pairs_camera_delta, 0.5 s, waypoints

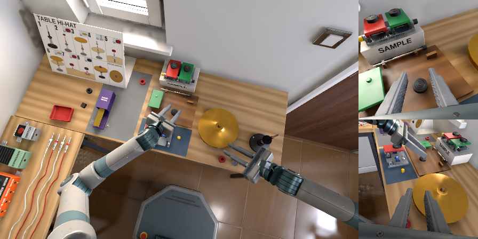R 210 127 899, -62 -32 71, 64 -73 22, 26. L -25 -47 1051, 41 -50 77, 86 50 -13, 46. Base. Camera 1051, 1 -28 -96

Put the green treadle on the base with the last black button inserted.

R: position x=+0 y=+0 z=+0 | L: position x=+0 y=+8 z=+27
